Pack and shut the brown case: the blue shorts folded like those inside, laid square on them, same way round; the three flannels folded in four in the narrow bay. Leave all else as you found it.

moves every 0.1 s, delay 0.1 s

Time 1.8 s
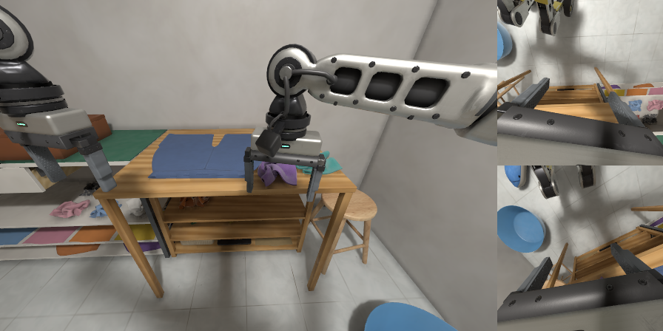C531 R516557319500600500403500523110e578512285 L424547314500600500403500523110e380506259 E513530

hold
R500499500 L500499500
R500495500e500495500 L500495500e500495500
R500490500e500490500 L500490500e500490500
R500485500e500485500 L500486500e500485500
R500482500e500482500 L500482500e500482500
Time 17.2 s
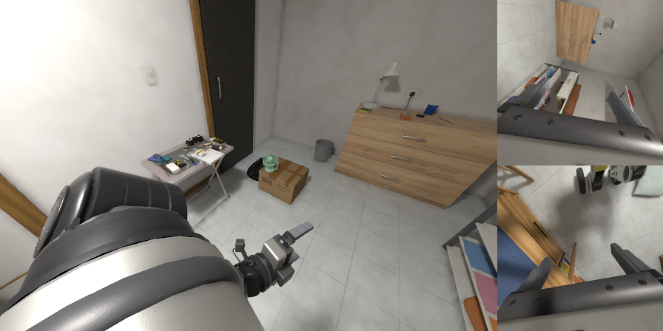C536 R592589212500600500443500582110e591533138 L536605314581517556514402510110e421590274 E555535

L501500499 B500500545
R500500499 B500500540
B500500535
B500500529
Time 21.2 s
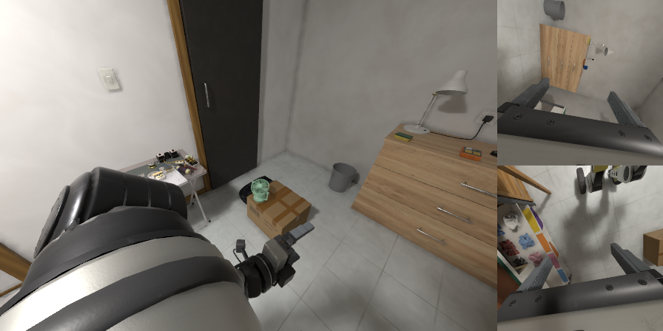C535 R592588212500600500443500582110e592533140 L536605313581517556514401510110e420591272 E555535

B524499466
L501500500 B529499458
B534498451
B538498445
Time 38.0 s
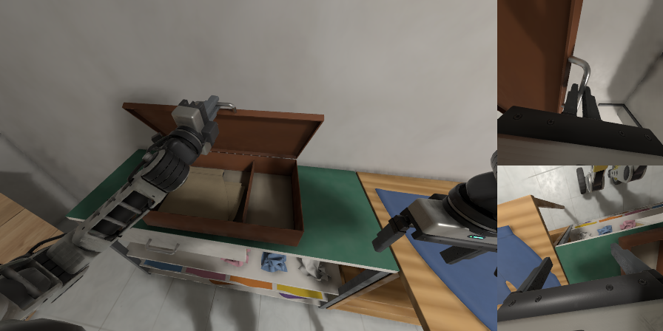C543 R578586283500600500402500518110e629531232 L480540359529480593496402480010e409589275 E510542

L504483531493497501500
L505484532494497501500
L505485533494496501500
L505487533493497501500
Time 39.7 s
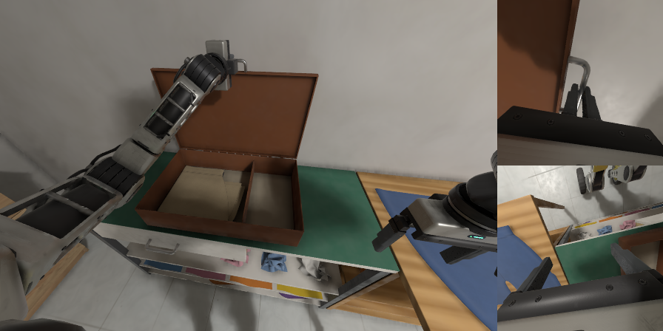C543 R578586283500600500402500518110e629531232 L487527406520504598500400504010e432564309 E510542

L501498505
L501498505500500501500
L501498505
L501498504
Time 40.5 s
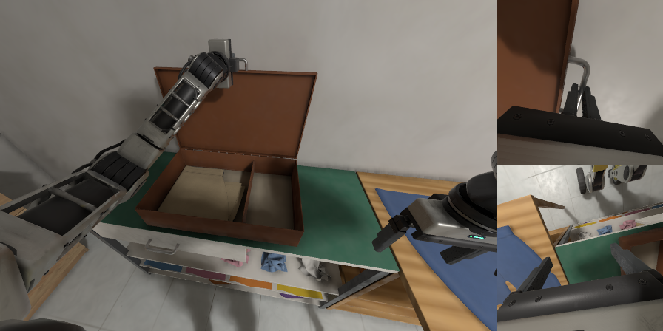C543 R578586283500600500402500518110e629531232 L487528411520504598500400504010e434562311 E510542

L501498504
L501498505
L501498505
L501498504
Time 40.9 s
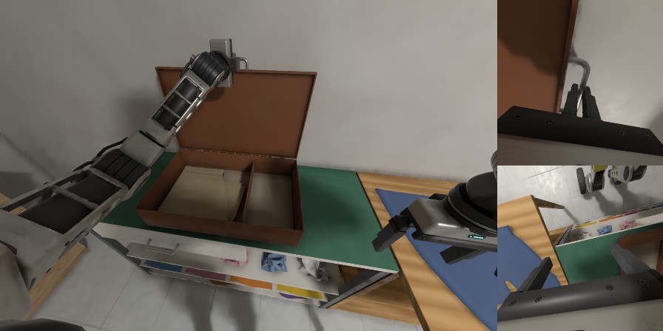C543 R578586283500600500402500518110e629531232 L488528413520504598500400504010e436561311 E510542

L501498504
L501498505500501501500
L501498505
L501498504
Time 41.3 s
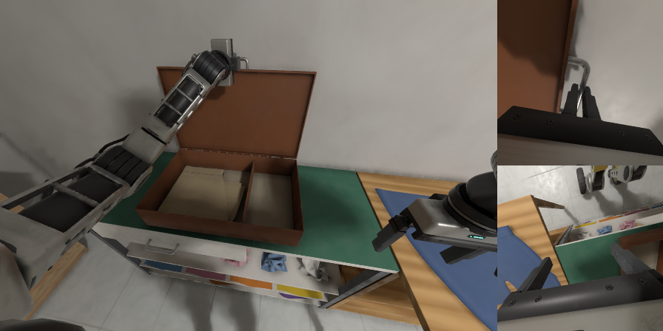C543 R578586283500600500402500518110e629531232 L488528415520505598500400505010e437560312 E510542

L501498504501500501500
L501498505
L501498505
L501498505
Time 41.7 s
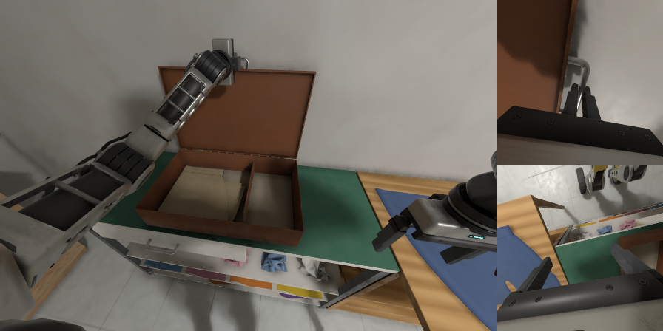C543 R578586283500600500402500518110e629531232 L488528418520505598500400505010e438558313 E510542

L501498504
L501498504
L501498505500500501500
L501498504
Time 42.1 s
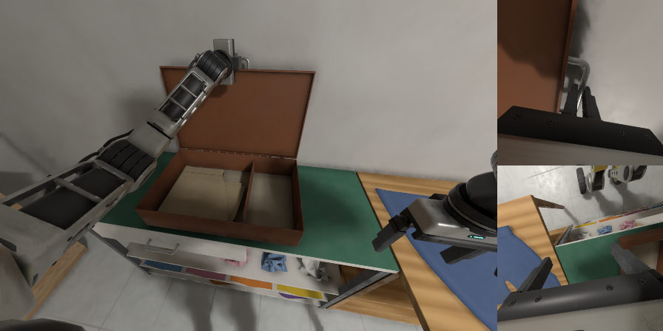C543 R578586283500600500402500518110e629531232 L489529421520506598500400506010e440557313 E510542

L501497502
hold
hold
hold
L500499499501500500510
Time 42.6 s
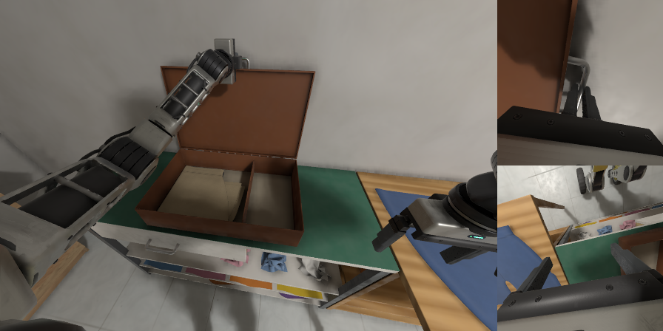C543 R578586283500600500402500518110e629531232 L489529422520506598501400506010e441556314 E510542

L500500499501500500514
hold
hold
hold
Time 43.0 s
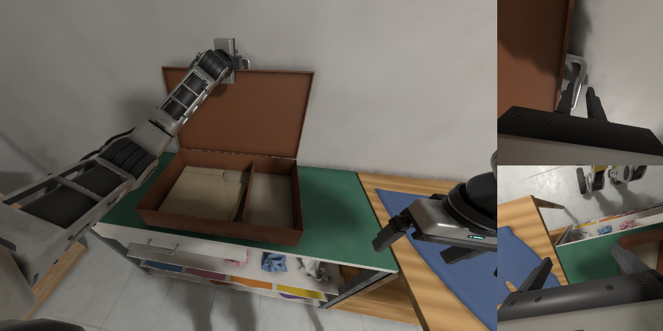C543 R578586283500600500402500518110e629531232 L489528422520505598500400505024e441556314 E510542

L500502499
L499500492
L497500485
L496499482
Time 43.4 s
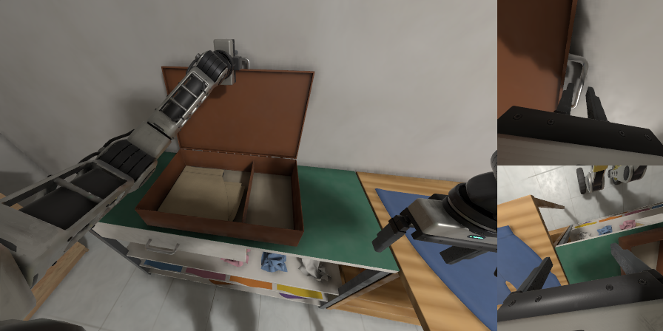C543 R578586283500600500402500518110e629531232 L489528419520505598501400505024e440557314 E510542

L496499482
L497499482
L497499481499500500503
L493500473
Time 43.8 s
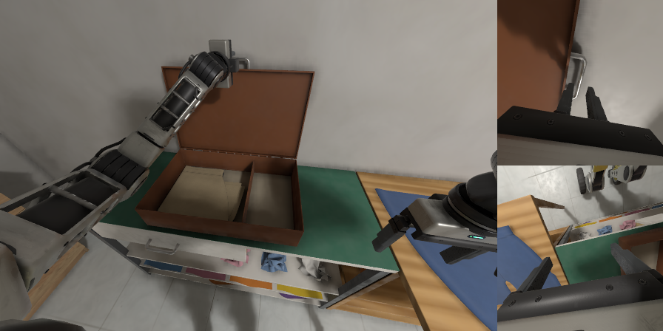C543 R578586283500600500402500518110e629531232 L487528411520506598501400506024e435561311 E510542

L487500464500500500503
L485500461
L486500464
L493500478
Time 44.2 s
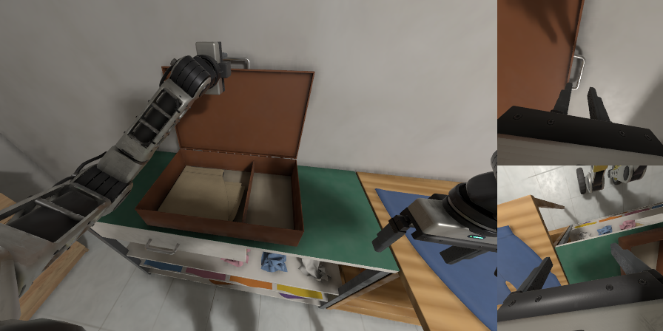C543 R578586283500600500402500518110e629531232 L482528395520506598501400506030e426567307 E510542

L498500493
hold
hold
L497505498495498496504
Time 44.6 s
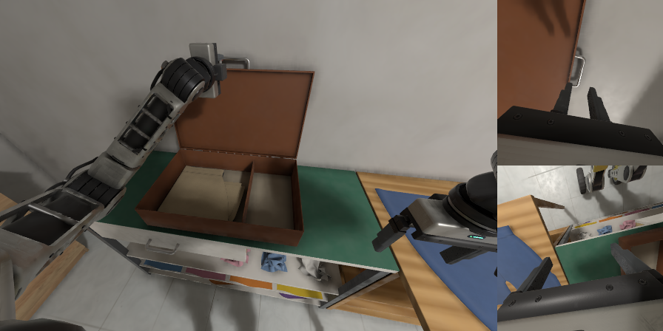C543 R578586283500600500402500518110e629531232 L480528391520506598501400506030e422568305 E510542

L494511495490496493509
L493513493489495492500
L493513493489495491504
L493513493488494491500
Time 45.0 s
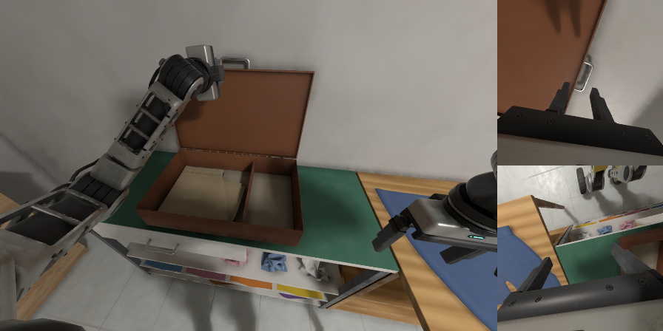C543 R578586283500600500402500518110e629531232 L478533389515518597489402519043e424569305 E510542

L494513493488494492505
L494513493489495492500
L493513493488495492504
L493513493488495491500
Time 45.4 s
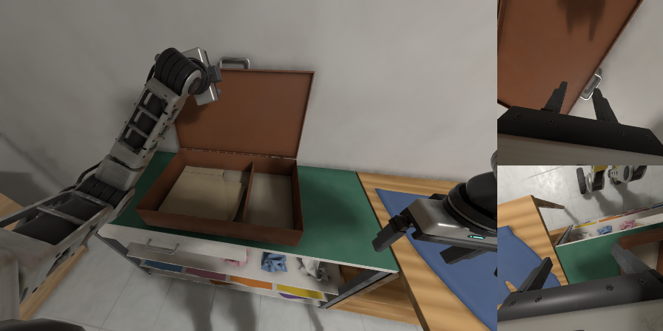C543 R578586283500600500402500518110e629531232 L475539386511533594475410535052e426570305 E510542

L493513493489495491505
L494513492488495492500
L494513492488495492504
L494513493488494492500
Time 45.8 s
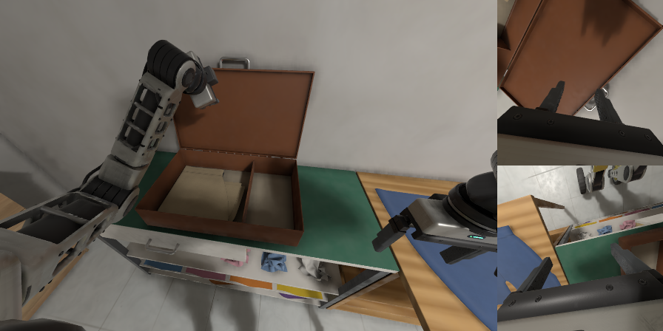C543 R578586283500600500402500518110e629531232 L472544383509547588462420546057e428571305 E510542

L494513492488495492505
L494512492489495492500
L494513492489495492504
L494513492488495491500
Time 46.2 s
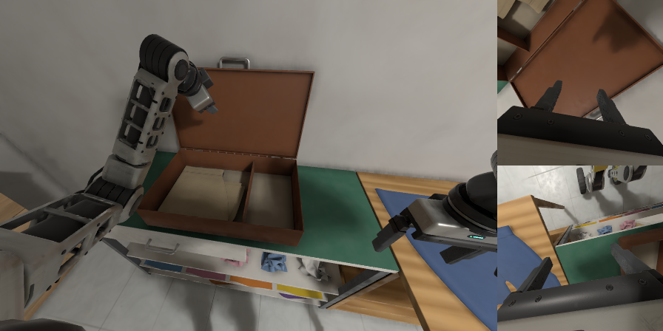C543 R578586283500600500402500518110e629531232 L469550379509562578447437557070e431572305 E510542

L494513492488494492505
L495514492490492493500
L496515492491490494505
L495516492491489495500
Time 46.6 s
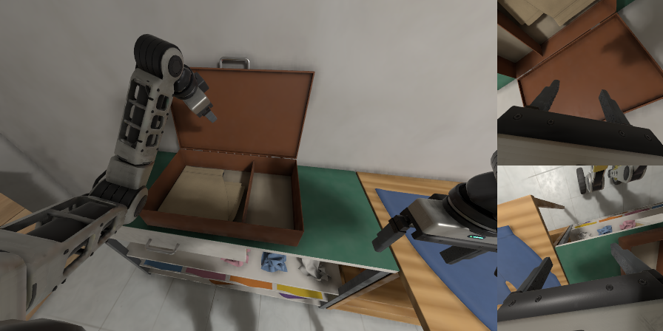C543 R578586283500600500402500518110e629531232 L467555376510572569436452560075e433573305 E510542

L495517492491489496505
L495517492491489496500
L495517492491489495505
L496517492491489495500e499502499
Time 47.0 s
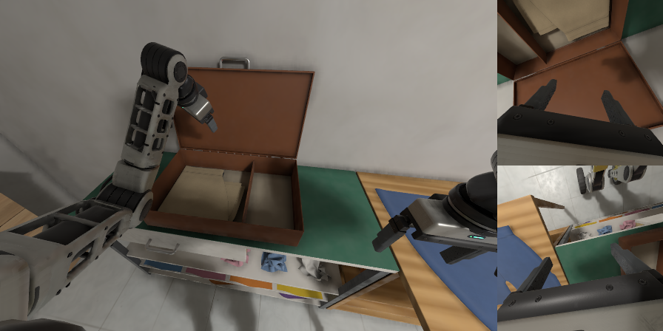C543 R578586283500600500402500518110e629531232 L465564372505581558422467552090e435575304 E510542

L496516492491489495505e485496500
L495516492491489495500e477492501
L495516491491489495505e478492500
L496516491491489495500e482493499
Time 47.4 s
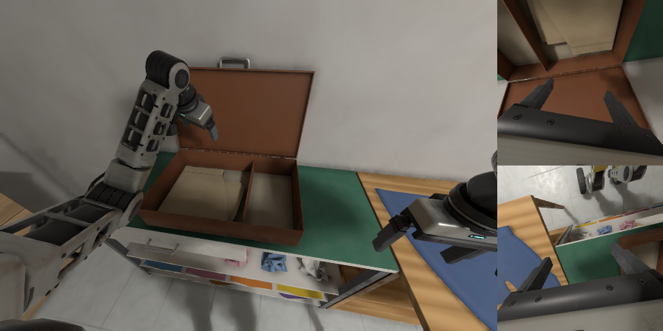C543 R578586283500600500402500518110e629531232 L463570369502587549412478543095e430574304 E510542

L496516492491489495505e486494499
L496517492491489495500e488496498
L496516491491489495505e490498498
L497516491491489495500e492499498
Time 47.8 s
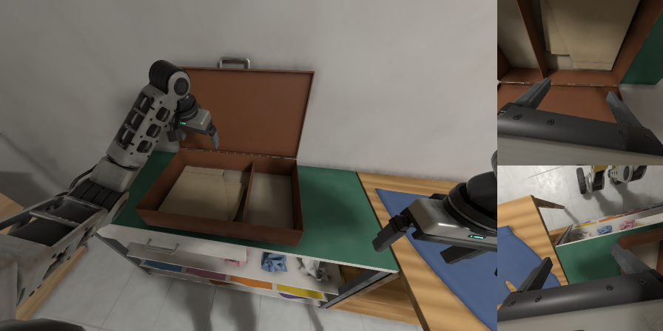C543 R578586283500600500402500518110e629531232 L461578364502594535404492527110e423572303 E510542

L497515492491490495500e494500497
L498509495495494497500e496500498
hold
hold
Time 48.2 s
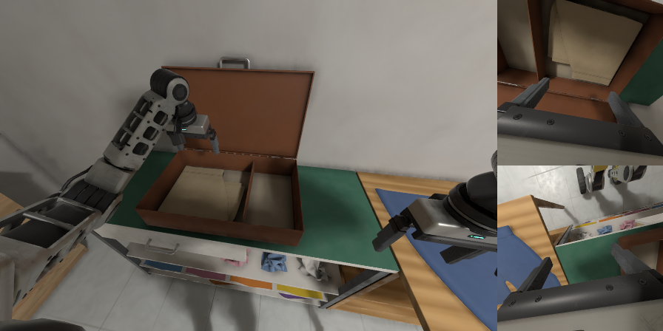C543 R578586283500600500402500518110e629531232 L460583362503597526401499516110e420572302 E510542

hold
hold
L495504485498500500500e486500493
L490507470497500500500e472500485
L488509464497500500500e469501482
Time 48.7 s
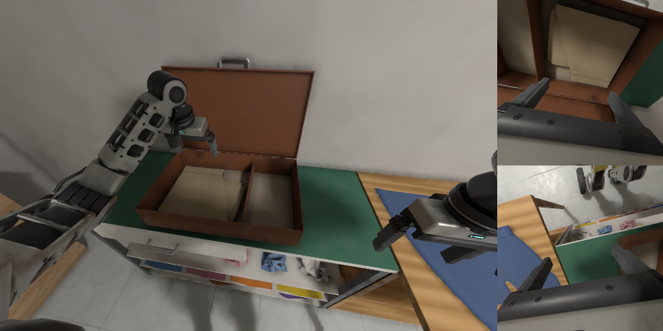C543 R578586283500600500402500518110e629531232 L458584357503597524401499516110e418572301 E510542

L489509463497500500500e469499481
L489509464497500501500e468493481
L488508464497501501500e466487480
L488509463496500500500e466484479
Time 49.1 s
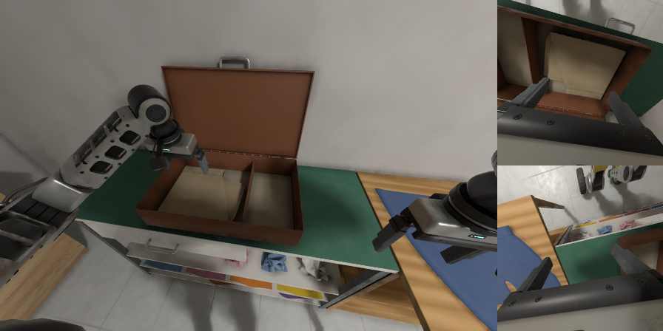C543 R578586283500600500402500518110e629531232 L453588341502598521401499516110e404570292 E510542

L489509466496500500500e469482479
L494505479e481487487
L498502493
L500501499
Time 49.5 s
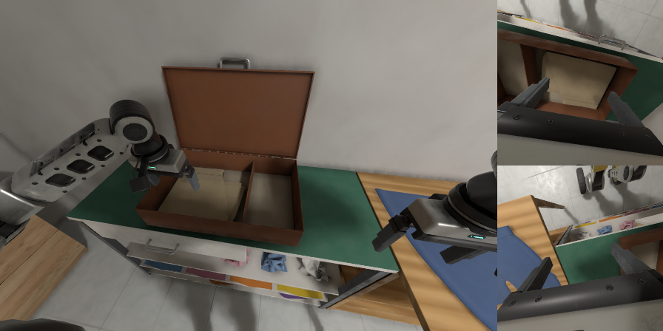C543 R578586283500600500402500518110e629531232 L449591330502598518401499516110e392564285 E510542

hold
E499502
E489517
E475541
E463560
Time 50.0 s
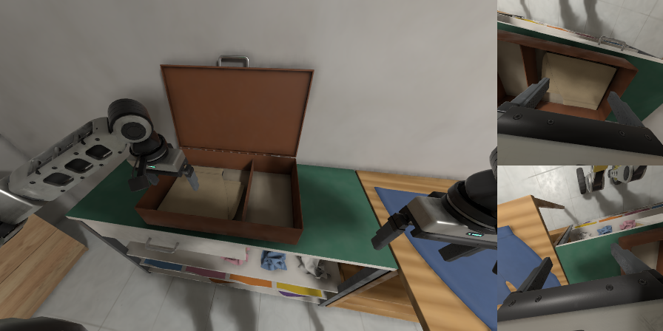C544 R577586284500600500401500517110e629531234 L448591329502598517401499515110e391563283 E509543

E463560
E474540
hold
hold
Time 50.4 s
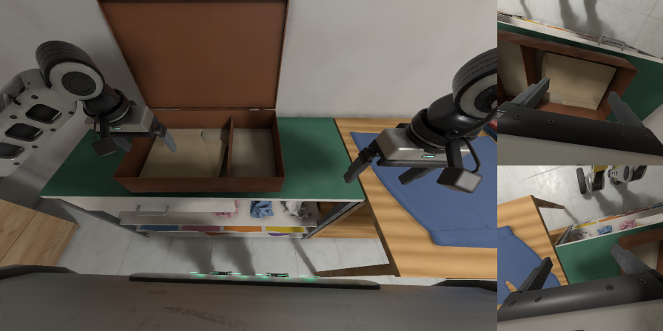C557 R569582298500600500400500502110e627527255 L435586324500598517400499501110e384559270 E501557

hold
hold
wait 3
B500500497
B500500492
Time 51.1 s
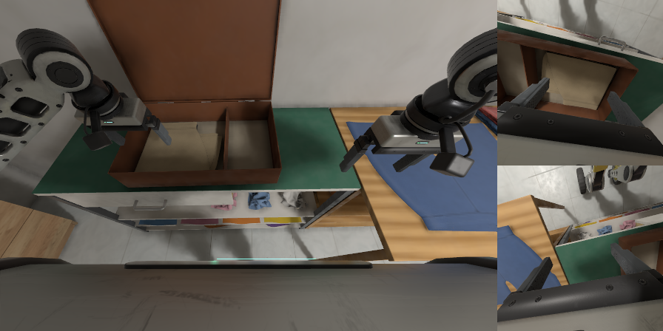C559 R568581299500600500400500500110e627526258 L433586323499598517400499499110e384559268 E500558

B500500487
B500500482
B500500477
B500500472
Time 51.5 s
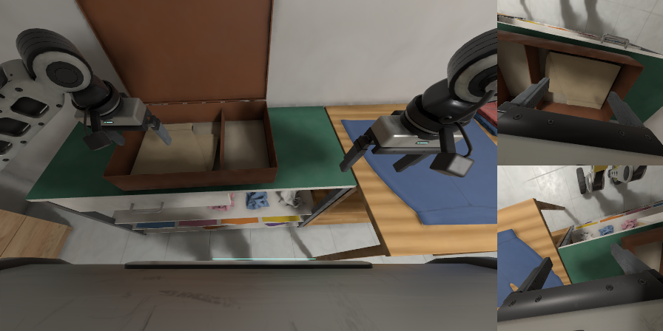C559 R568581299500600500400500500110e627526258 L433586323499598517400499499110e384559268 E500558

B500500468
B500500463
L501499501 B500500458
R501500499 B500500454
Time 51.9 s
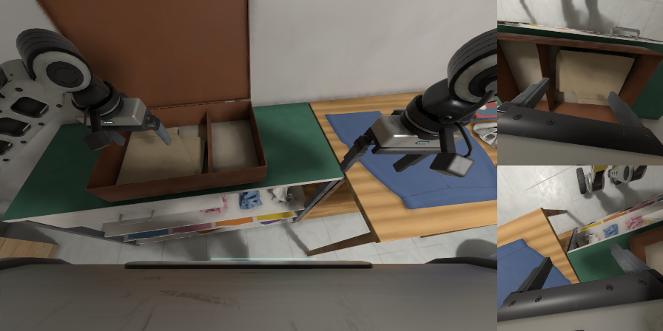C559 R568581299500600500400500500110e627526258 L433586323499599517400499499110e384559268 E500558

B500500450
B500500446
B500500442
B500500438
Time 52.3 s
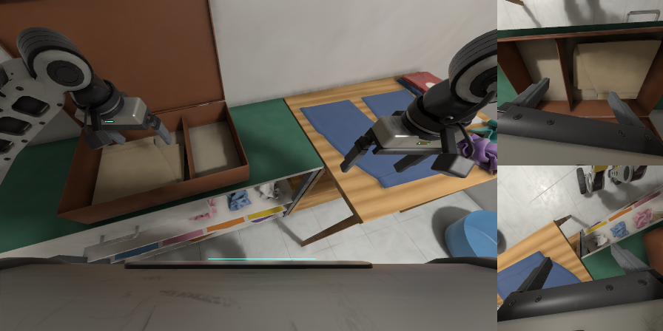C559 R568581299500600500400500500110e627526258 L433586323499599517400499499110e384559269 E500558

B500500435
B500500432
B500500429
B500500426
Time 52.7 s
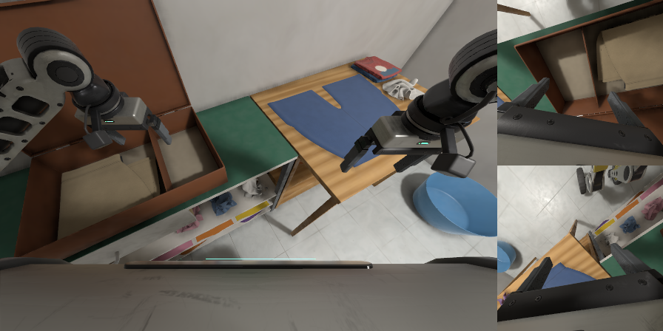C559 R568581299500600500400500500110e628526254 L433586323499599517400499499110e385559272 E500558

B500500424
B500500422
B500500421
L501500500 B500500419
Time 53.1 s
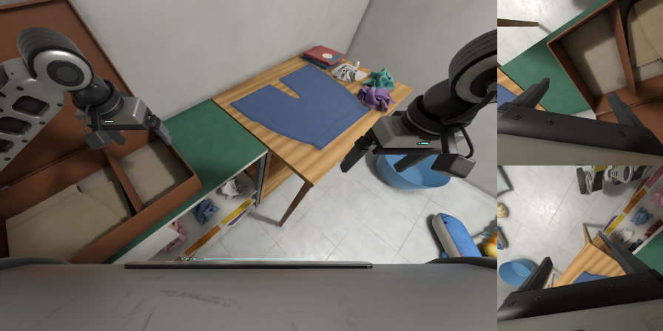C559 R568581299500600500400500500110e628526254 L433586323499599517400499499110e386559272 E500558

B500500417
B500500416
B500500416
B500500416
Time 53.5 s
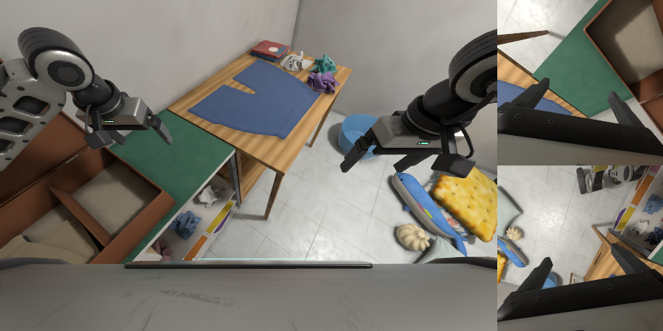C559 R568581299500600500400500500110e628526253 L433586323499599517400499499110e386559273 E500558

B500500416
B500500416
B500500417
B500500418
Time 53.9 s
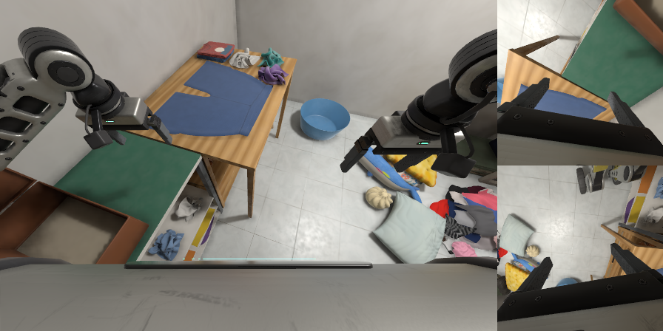C559 R568581299500600500400500500110e627526257 L433586323499599517400499499110e384559269 E500558

B500500419
B500500420
B500500422
B500500424
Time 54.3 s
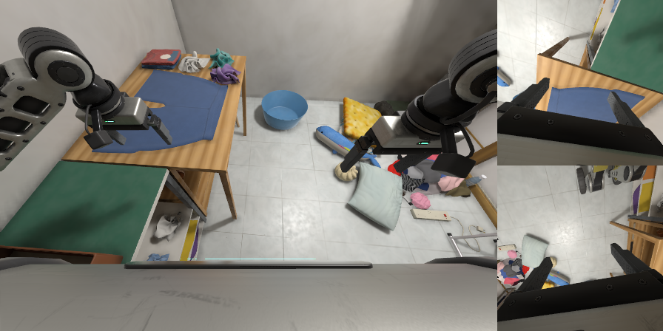C559 R568581299500600500400500500110e628526254 L433586323499599517400499499110e386559272 E500558

B500500427
B500500430
B500500432
B500500435
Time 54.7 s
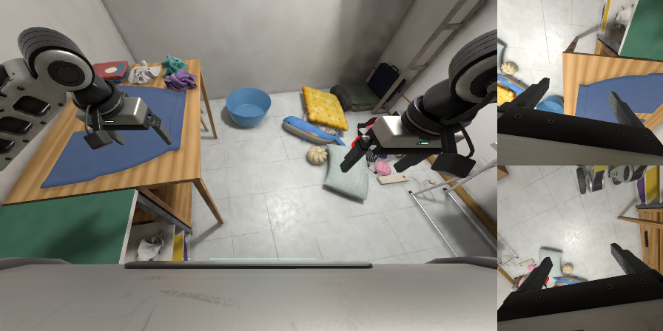C559 R568581299500600500400500500110e627526257 L433586323499599517400499499110e384559269 E500558

L499500500 B500500439
B500500443
B500500447
B500500450
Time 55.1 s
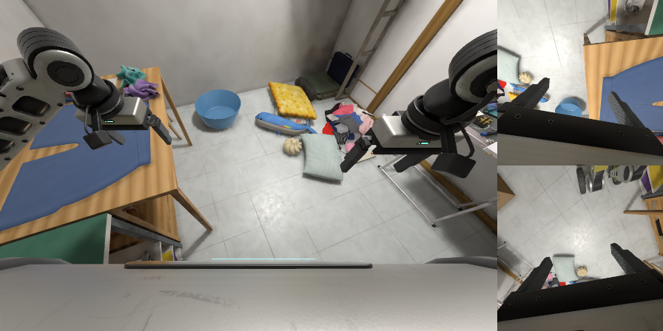C559 R568581299500600500400500500110e628526255 L433586323499599517400499499110e385559271 E500558

B500500454
B500500459
B500500464
B500500469
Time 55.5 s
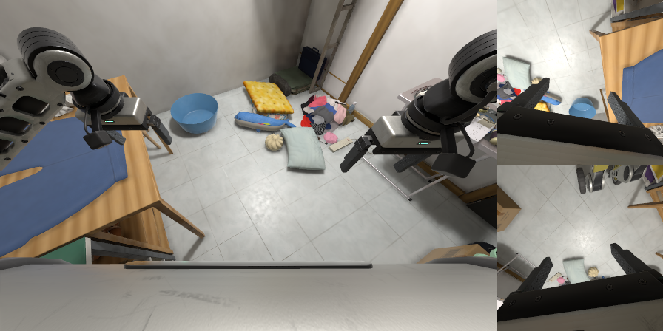C559 R568581299500600500400500500110e627526258 L433586323499599517400499499110e384559269 E500558

L500500499 B500500473
B500500478
R499500501 B500500483
L499500500 B500500488
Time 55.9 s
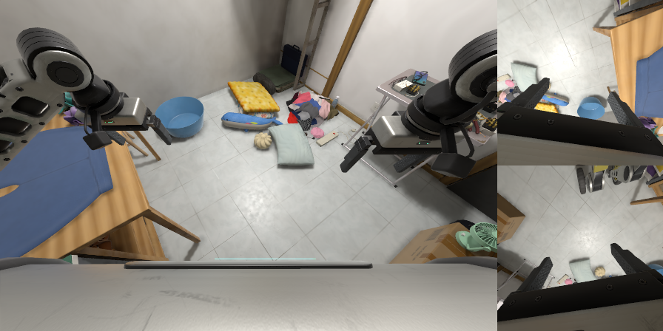C559 R568581299500600500400500500110e627526258 L433586323499598517400499499110e384559268 E500558

B500500493
B501500497
B506500500
B515500500
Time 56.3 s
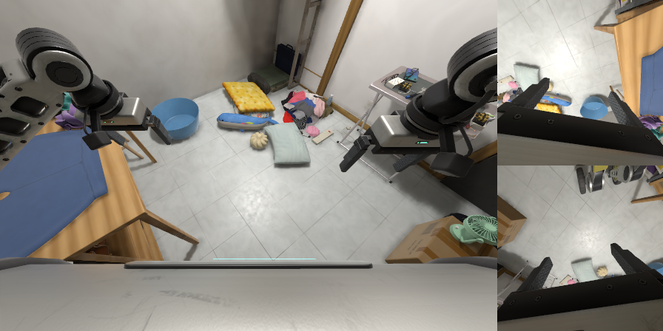C558 R568581299500600500400500500110e627526258 L433586323499598517400499499110e384559268 E500558

B525500500
B534500500
B542500500
B549500499
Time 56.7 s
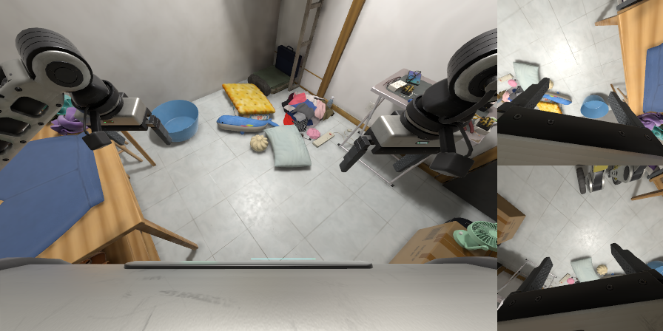C558 R568581299500600500400500500110e627526258 L433586323499598517400499499110e384559268 E500558

B555500499
B560500499
B564500500
B566500500
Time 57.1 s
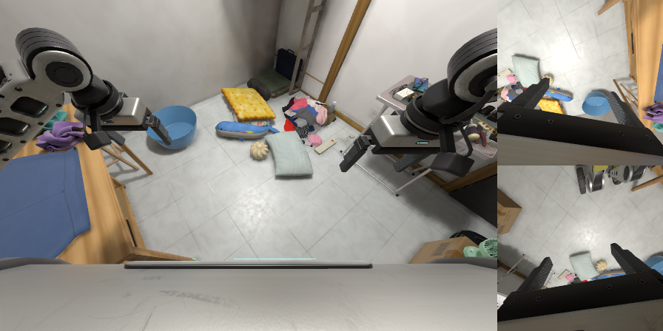C558 R568581299500600500400500500110e627526258 L433586323499598517400499499110e384559268 E500558

B567500500
B566500499
B564500499
B562500500
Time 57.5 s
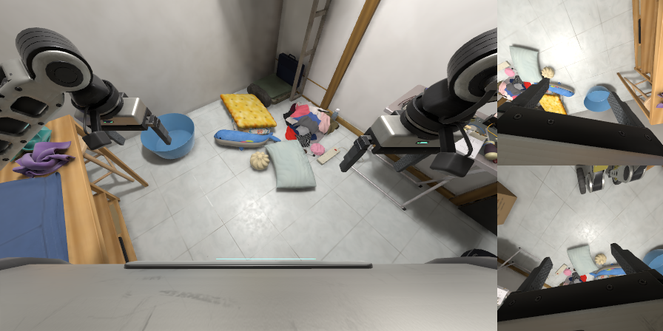C559 R568581299500600500400500500110e627526258 L433586323499599517400499499110e384559268 E500558

B558500500
B552500499
B545500499
B537500500
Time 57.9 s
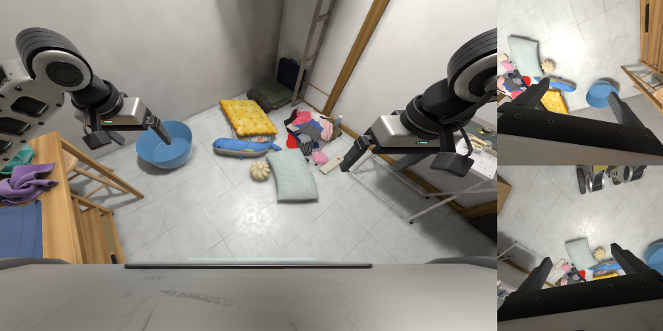C559 R568581299500600500400500500110e627526258 L433586323499599517400499499110e384559268 E500558

B529500500
B520500500
B511500500
B504500501
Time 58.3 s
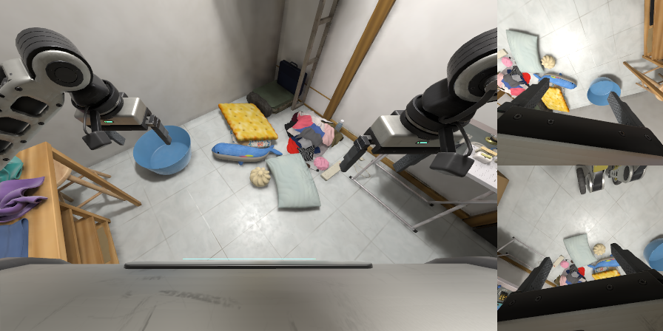C559 R568581299500600500400500500110e627526258 L433586323499599517400499499110e384559268 E500558

B503500506
B507500513
B513500520
B518500526
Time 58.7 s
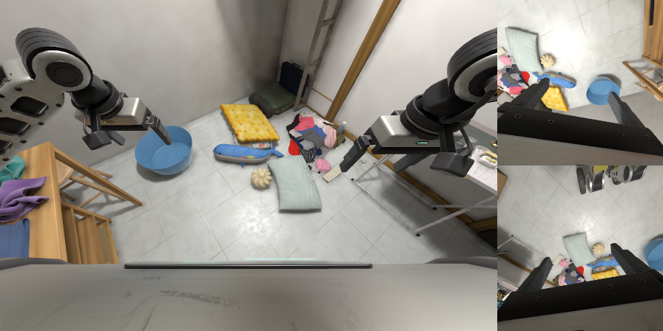C558 R568581299500600500400500500110e627526258 L433586323499598517400499499110e384559269 E500558

L499501500 B521500532
B525501539
R499500501 B529502545
B532502551
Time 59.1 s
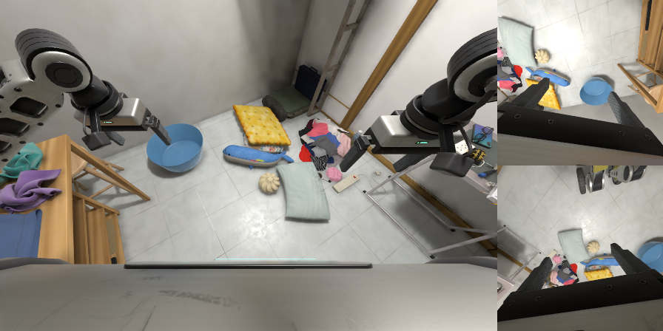C558 R567581299500600500400500500110e627526258 L433586323499598517400499499110e384559268 E500558

B535502556
B538502561
L499500500 B541502566
B543502570
